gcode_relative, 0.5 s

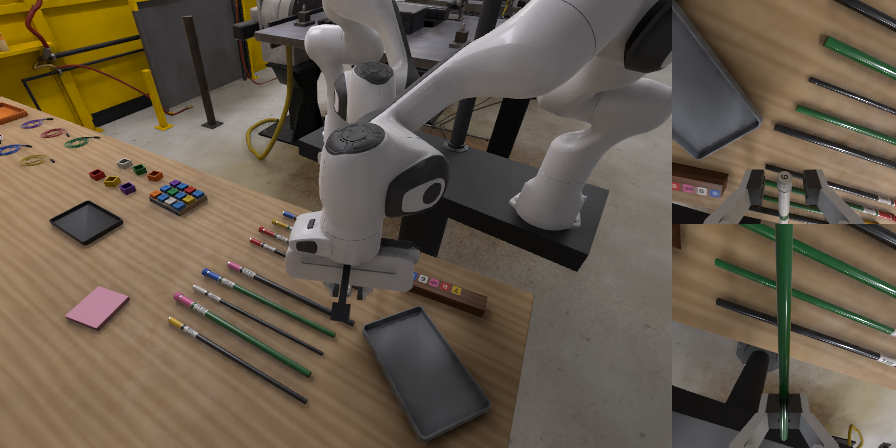R 503 36 92, 0 0 -100, 48 -88 0, 6. L 730 160 92, 1 1 -100, 49 -87 0, 32. Camera 1043 374 562, -60 -47 -65, -62 79 1

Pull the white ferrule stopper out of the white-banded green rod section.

T1 G91 G1 X0.0 Y-0.1 Z0.0 A0.0 B0.0 C0.0 S0.5
T2 G91 G1 X-0.1 Y-0.2 Z-0.5 A0.0 B0.0 C0.0 S0.2
